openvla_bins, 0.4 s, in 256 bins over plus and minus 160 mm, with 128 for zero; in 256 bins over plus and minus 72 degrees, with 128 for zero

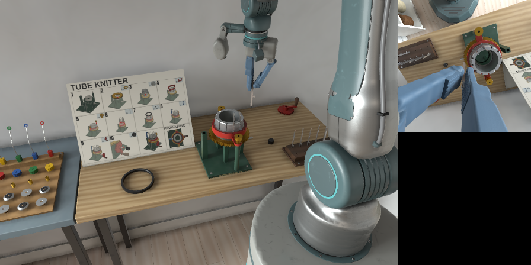R 165 -147 906, 4 79 62, -95 -17 28, 4. Base. Camera 727, -3 -80 -60

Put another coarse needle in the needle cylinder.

122 139 137 128 125 126 0 128 128 128
